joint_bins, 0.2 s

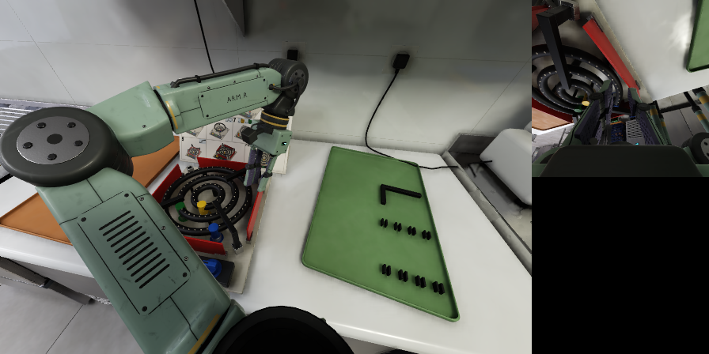R joints -67 117 80 107 -123 -113 -12, 589 110 133, -32 20 -93, -51 -86 0, 25. Torso joints 614. Base. Head 11 43. Camera 237 16 487, 72 14 -68, 20 -98 0

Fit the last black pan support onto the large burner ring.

159 132 139 112 119 132 106 52 128 128 128 128 128 128
